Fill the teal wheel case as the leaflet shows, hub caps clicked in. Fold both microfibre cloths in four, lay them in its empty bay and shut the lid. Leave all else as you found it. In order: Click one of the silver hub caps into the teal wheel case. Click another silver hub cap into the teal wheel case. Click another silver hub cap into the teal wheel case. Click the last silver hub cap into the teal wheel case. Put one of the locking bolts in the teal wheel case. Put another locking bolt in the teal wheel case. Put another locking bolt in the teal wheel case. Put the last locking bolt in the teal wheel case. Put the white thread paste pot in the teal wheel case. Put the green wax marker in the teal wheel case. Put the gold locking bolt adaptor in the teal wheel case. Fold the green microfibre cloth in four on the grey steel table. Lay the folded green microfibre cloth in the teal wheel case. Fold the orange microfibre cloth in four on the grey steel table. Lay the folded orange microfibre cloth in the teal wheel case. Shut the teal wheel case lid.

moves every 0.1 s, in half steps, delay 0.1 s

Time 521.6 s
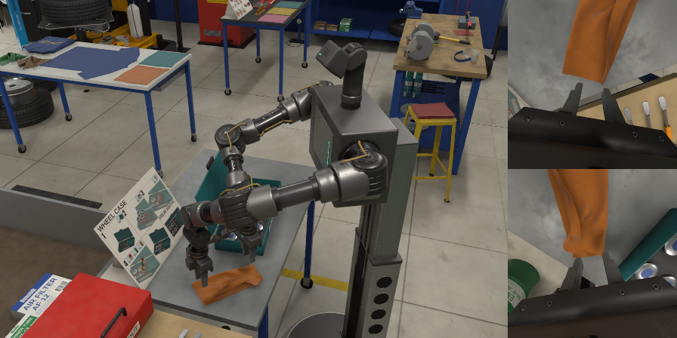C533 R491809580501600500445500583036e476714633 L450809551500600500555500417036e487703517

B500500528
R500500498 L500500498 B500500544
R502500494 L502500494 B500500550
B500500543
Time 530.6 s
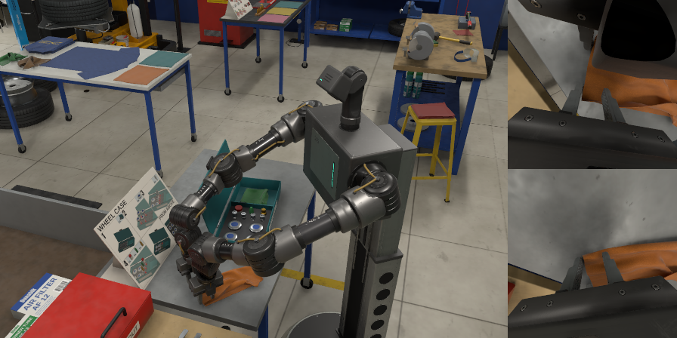C533 R444828564509598485586500551036e472735617 L453828548491598515586500550036e505734506

R500500500 L500500500
hold
hold
hold
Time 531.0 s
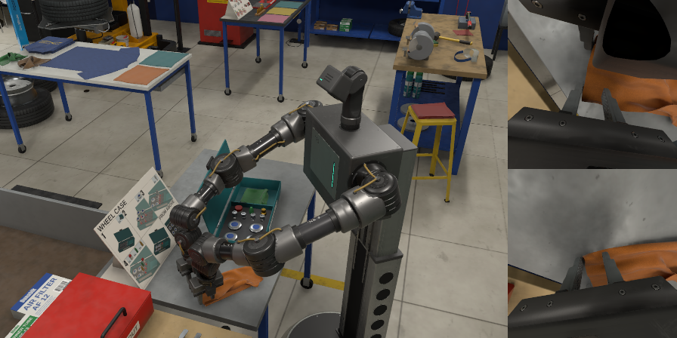C533 R444828564509599485586500551036e472735617 L453828548491598515586500550036e505735506

hold
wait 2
R500502500 L500502500
R500504500 L500504500
L500506500
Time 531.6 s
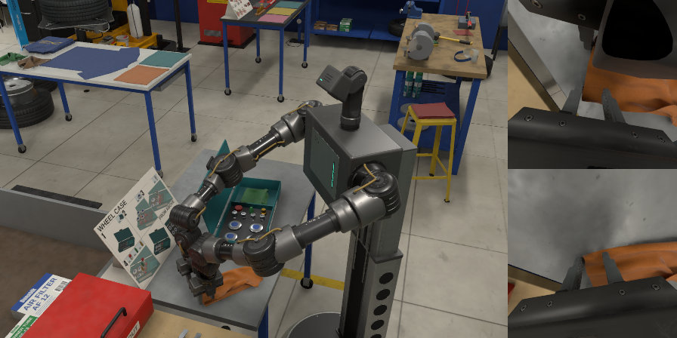C533 R444828564509598485586500550036e472735617 L453828548491598515586500550036e505735506

R500506500
hold
R501506498500500500495 L499508502500500500495
L501508503
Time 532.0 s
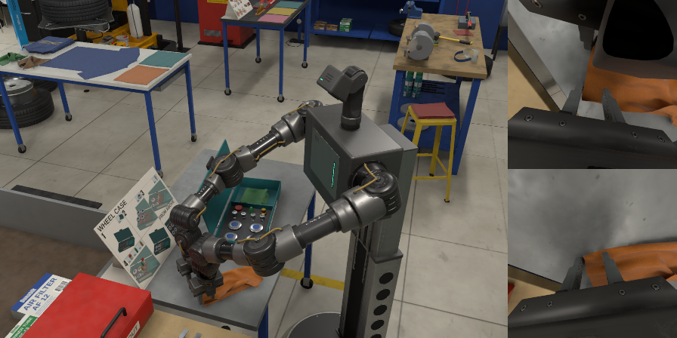C533 R444828564509599485586500550036e473735617 L453829548491598515586500550036e505735506

R502506501500500500491 L504508502500500500491
R504506502 L504508502
R504506502500500500495 L504508502499500502495
R505506504 L506508502
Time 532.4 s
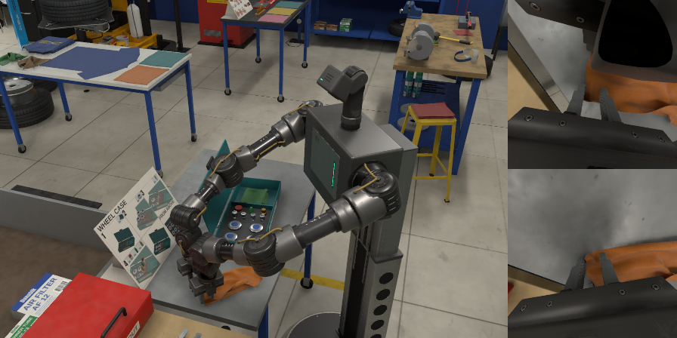C533 R444828564509599485586500550027e472736617 L453829548491598515586500551027e505735506

R505508504500500500496 L506508502500500500496
L506508502
R504506502500500500495 L506508502500500500495
R506506502 L506508502
